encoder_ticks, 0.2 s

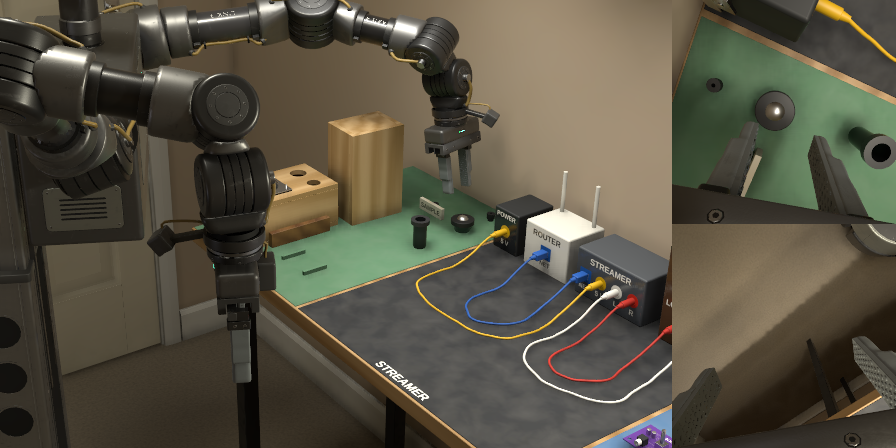R joints 18 129 -28 112 -70 32 101, 260 -627 1072, 0 0 -100, 0 100 0, 110. L joints 99 7 -121 44 -63 30 -98, 713 168 901, 11 -15 -98, -79 -61 1, 43. Torso joints 685. Camera 228 -1757 1782, 12 89 -44, 99 -13 0
2258,3520,1727,3319,1248,2414,3202,110,3174,2123,670,2548,1330,2389,931,43,685

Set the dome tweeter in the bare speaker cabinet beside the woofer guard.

2259,3520,1727,3320,1248,2415,3203,110,3142,2107,648,2497,1363,2403,913,43,685
